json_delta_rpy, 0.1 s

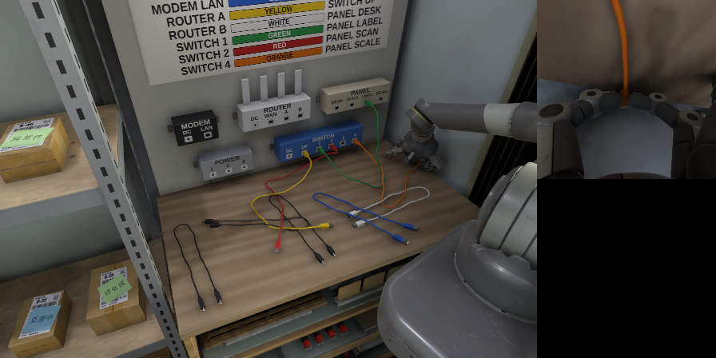R 548 -581 11, 15 -44 -89, 99 14 9, 7, tips 0 -18 157, 30 115 164, 0 12 159, -30 111 167. Base. Camera 2 438 711, 68 -44 -59, -56 -82 -4

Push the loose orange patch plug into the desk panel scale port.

{"arm": {"position": {"x": -9.7, "y": 3.3, "z": 6.9}, "grip": 0.00, "thumb": {"thumb_x": 0.0, "thumb_y": -1.7, "thumb_z": 1.6}, "index": {"index_x": 0.0, "index_y": -2.4, "index_z": 0.7}, "middle": {"middle_x": 0.0, "middle_y": 1.1, "middle_z": 2.2}, "ring": {"ring_x": 0.0, "ring_y": -2.4, "ring_z": 1.7}}}
